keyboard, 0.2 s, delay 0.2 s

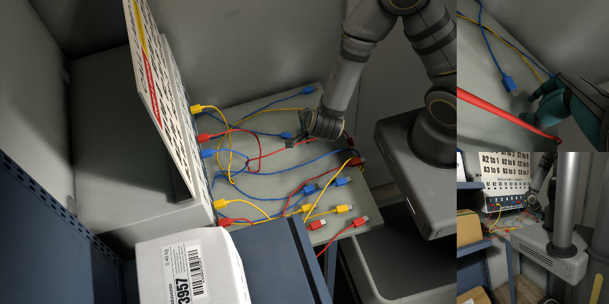R 30 1022 674, -5 100 -1, -14 0 99, 14, tips 13 21 104, 13 58 106, 6 37 62. Base. Camera 1883, -14 84 53, 99 17 0

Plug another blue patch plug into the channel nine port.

> a6 r26 w6 k1 q4 l1 x1
